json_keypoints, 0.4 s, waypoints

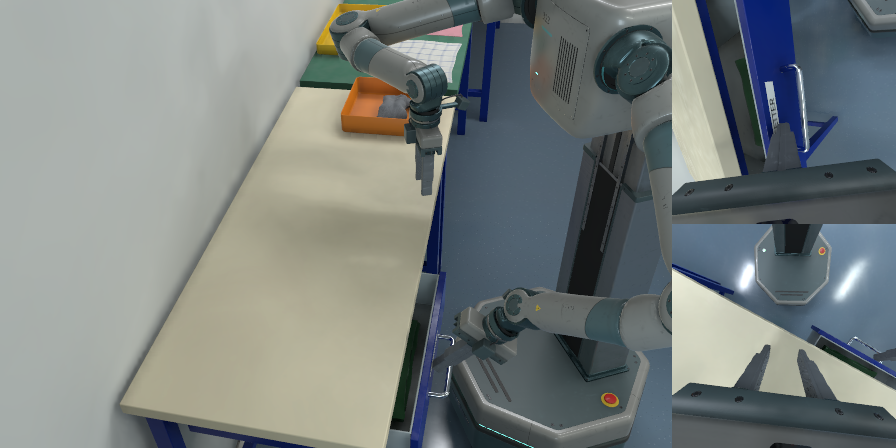R 395 -51 972, 0 0 -100, 13 99 0, 50. L 485 304 762, 55 -29 -79, -70 36 -62, 0. Base. Camera 858 1165 1949, -15 -75 -64, -97 25 -6
{"right": {"points": [394.7, -50.7, 1092.1, 390.5, -86.2, 972.3, 399.7, -16.4, 972.0]}, "left": {"points": [419.6, 338.5, 856.5, 478.4, 307.5, 756.1, 492.3, 300.2, 768.5]}, "base": [0.0, 0.0, 0.000]}

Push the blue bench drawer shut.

{"right": {"points": [395.2, -50.8, 1092.0, 390.9, -86.3, 972.1, 400.1, -16.4, 971.9]}, "left": {"points": [469.3, 314.4, 853.1, 534.2, 280.9, 757.3, 547.4, 274.2, 770.7]}}
